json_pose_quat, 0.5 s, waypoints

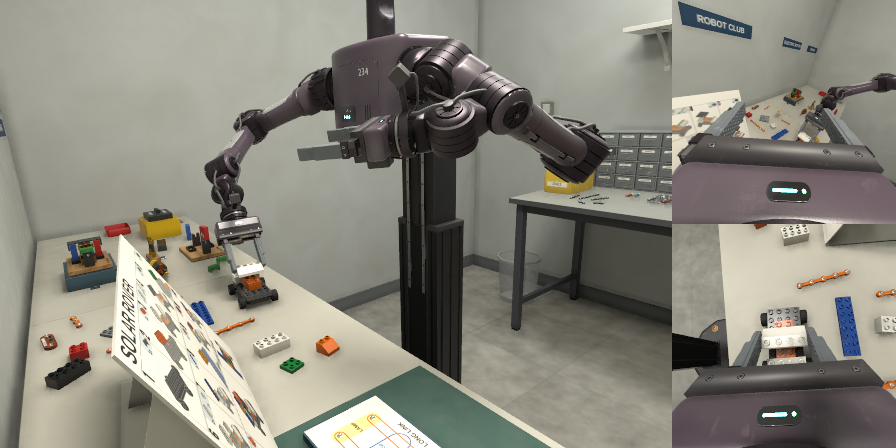R 429 -87 886, 7 63 -77, 99 -10 0, 62. L 415 275 1189, 55 -83 -7, -81 -56 16, 110. Base. Camera 782 875 1233, -52 -81 -25, -83 55 -6
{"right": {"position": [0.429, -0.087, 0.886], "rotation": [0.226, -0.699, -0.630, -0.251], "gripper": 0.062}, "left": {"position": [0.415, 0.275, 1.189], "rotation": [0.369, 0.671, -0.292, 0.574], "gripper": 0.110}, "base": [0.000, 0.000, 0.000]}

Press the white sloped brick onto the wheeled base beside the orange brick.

{"right": {"position": [0.432, -0.071, 0.886], "rotation": [0.226, -0.700, -0.629, -0.251], "gripper": 0.053}, "left": {"rotation": [0.368, 0.671, -0.292, 0.574]}}
